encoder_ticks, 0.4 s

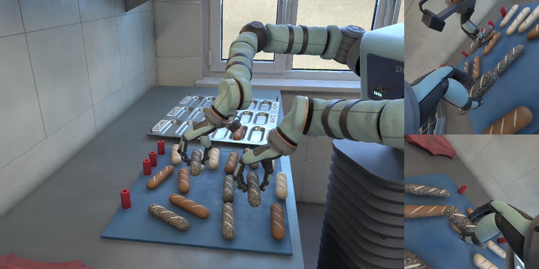R joints 106 35 -98 83 84 -81 121, 625 -47 858, 0 0 -100, 97 -26 1, 26, tips 12 19 104, 18 57 106, 3 58 105. L joints 91 60 -85 118 68 -70 93, 521 104 858, 0 -1 -100, -94 33 0, 27, tips 13 -19 105, 18 -59 105, 4 -58 106. Torso joints 180. Base. Camera 773 746 1270, -19 -90 -39, -98 21 -1
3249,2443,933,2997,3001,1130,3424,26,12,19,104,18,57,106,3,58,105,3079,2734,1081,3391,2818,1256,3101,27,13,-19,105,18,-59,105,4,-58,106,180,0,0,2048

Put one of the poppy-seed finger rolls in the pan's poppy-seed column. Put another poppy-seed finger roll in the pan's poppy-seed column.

3248,2447,933,3001,3000,1131,3425,11,12,22,103,18,54,105,3,58,105,3081,2730,1081,3391,2820,1251,3105,23,12,-22,104,17,-58,104,4,-57,105,180,-5,-38,2038
